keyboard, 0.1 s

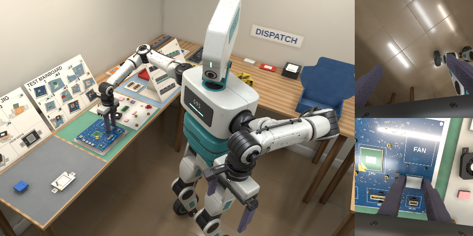R -322 1105 1226, 0 100 0, 49 0 87, 36. L 181 731 471, 0 100 0, -54 0 84, 128. Base. Camera 1146, 3 64 77, 100 -5 0

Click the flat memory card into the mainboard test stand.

R> d2 r7 w6 e3 z8
